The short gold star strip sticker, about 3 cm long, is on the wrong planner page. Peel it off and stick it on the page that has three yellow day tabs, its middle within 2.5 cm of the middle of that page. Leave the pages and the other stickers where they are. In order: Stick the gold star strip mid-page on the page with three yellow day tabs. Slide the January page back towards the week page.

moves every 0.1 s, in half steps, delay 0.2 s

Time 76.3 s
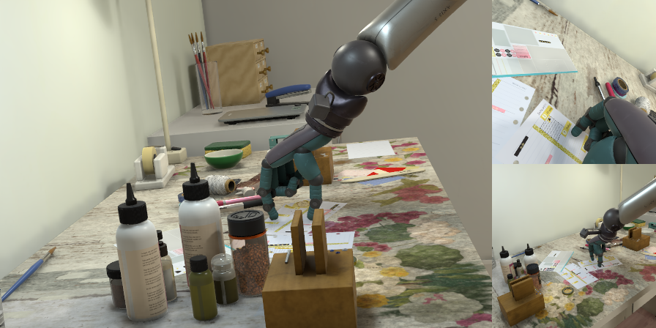C511 R508572510498600500409498542030t515516624i515577626m506543575r490540566l479539559e607469511

R502508498i500500499
R502506496500500498500t500502500
R499506492500502498500t500502501
R499506490
R499506490500508500500
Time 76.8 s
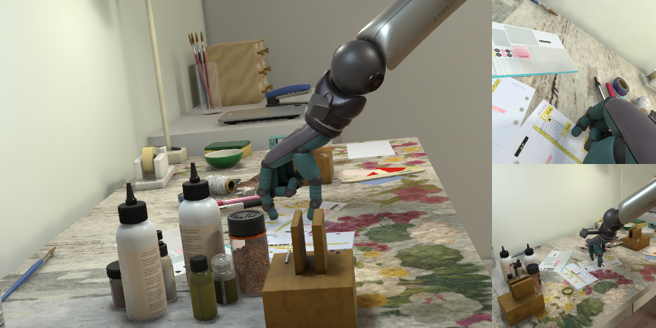C511 R508572510499600500409499542030t515515624i515577625m506543575r490540566l479539559e607469511

R499506490500512502500
R499506490500518502500t504502500
R499506490502520502500t506502500
R497506490500522502500t507502500
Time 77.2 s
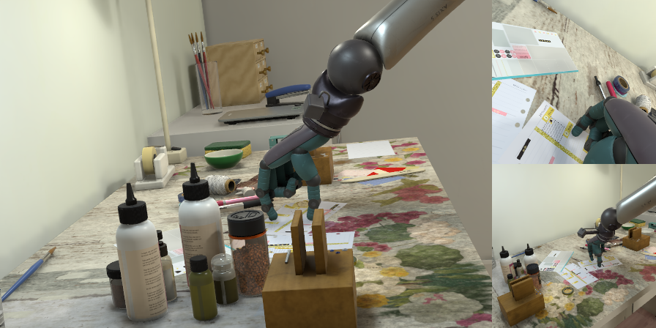C511 R507572510500600500410500544029t511516625i515577625m506543575r490540566l479539559e606470510

R497506488500524502500t508501500
R497506490500526502500t508501500
R499506490502526502500i500500501
R499506492502524502500t506500501
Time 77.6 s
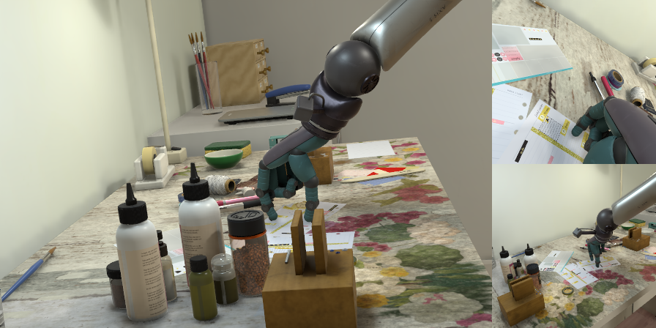C511 R507572509500600500416500555028t513517624i515577625m506543575r490540566l479539559e604469507

R499506492502520500500
R502506494500516500500t504499501
R502506494500512500500
R502506494
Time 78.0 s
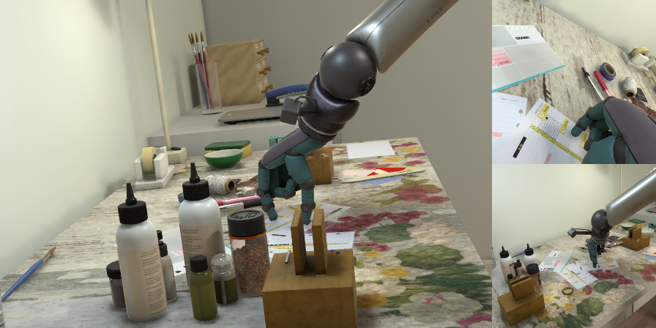C511 R506571508499600501424499565028t516518624i515577626m506543575r490540566l479539559e601469504

Rt503498500
hold
Rt502498500
Rt502498500i500500499
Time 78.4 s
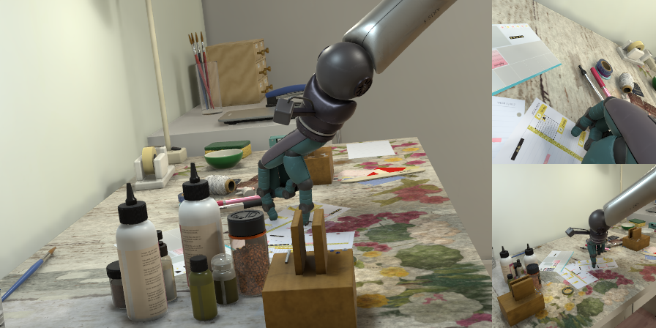C511 R506571508500600500428500569028t516518625i515577626m506543575r490540566l479539559e600469503

hold
Rt501498500
Rt501497500
R502500496
R504488496i500500501
R504474496t501497501
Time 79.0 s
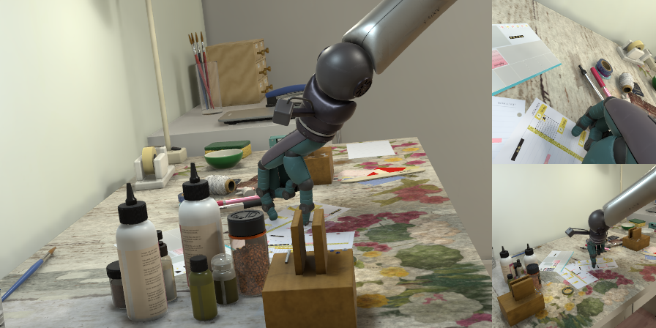C511 R506572508500600500428500569028t516517624i515577625m506543575r490540566l479539559e600469503

R504460496t499499500
R514442495t498488500i500512500
R529424492t498478499i500524499
R549412488t499478499i500523498
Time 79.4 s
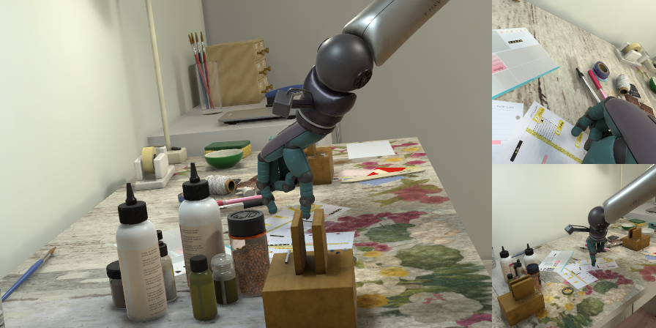C511 R506568507500600500428499569032t516514625i515578626m506543575r490540566l479539559e601467503

R569412485t500484498i501515498
R587420478
R599432477
R604444474
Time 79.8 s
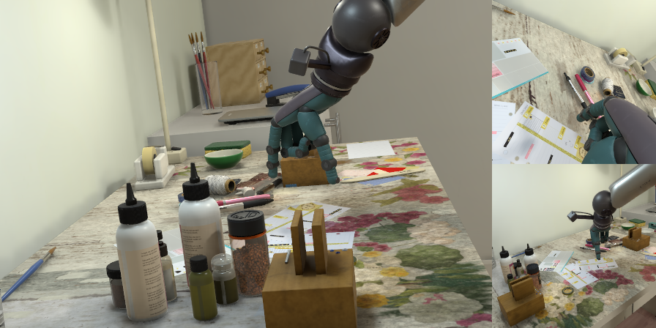C511 R514555505499600501428499569070t515490623i515605624m506543575r490540566l479539559e608456503

R604454474
R593464477
R575474483
R549484488
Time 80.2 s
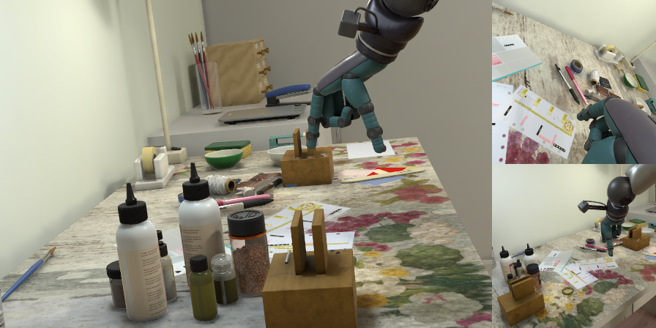C511 R530545501499600501428499569072t515488623i516605624m506543575r490540566l479539559e620442502

R527492492
hold
hold
hold
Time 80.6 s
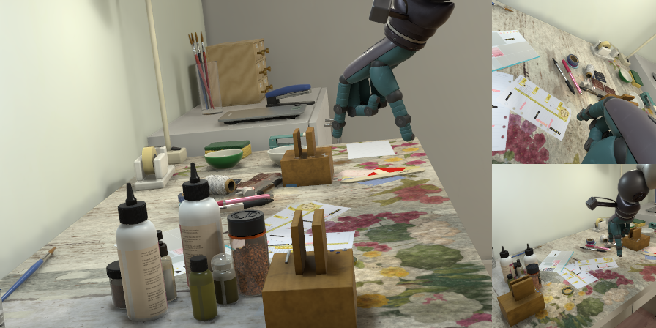C511 R538543500499600501428499569072t515488623i516605624m506543575r490540566l479539559e627435500

R502500500500502500500
hold
hold
R502498498
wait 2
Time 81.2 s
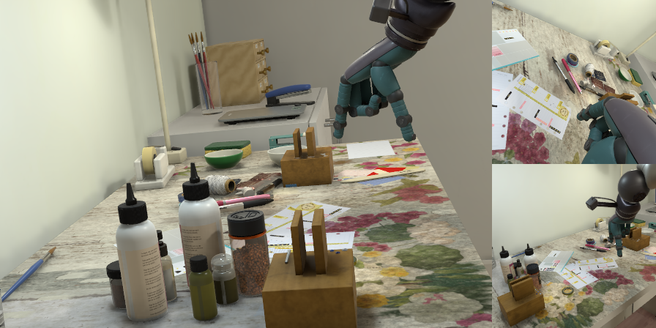C511 R538543500499600501428499570072t515488623i516605624m506543575r490540566l479539559e627435500

hold
hold
hold
hold
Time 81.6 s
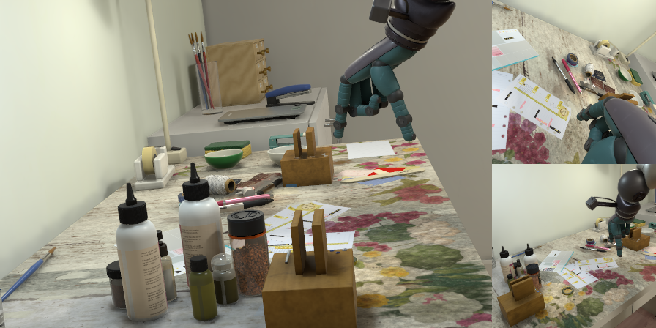C511 R538543500499600501428499570072t515488623i516605624m506543575r490540566l479539559e627435500

hold
hold
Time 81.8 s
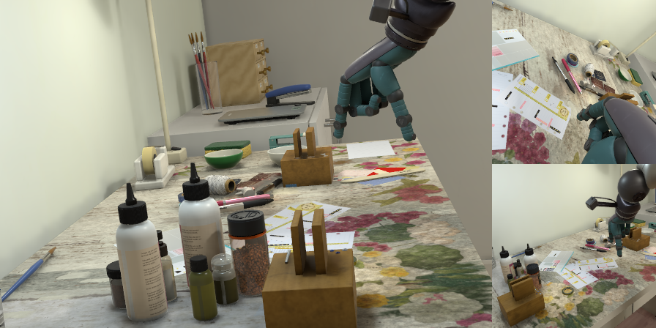C511 R538543500500600501428499570072t515488623i516605624m506543575r490540566l479539559e627435500

hold
hold
hold
hold
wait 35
done
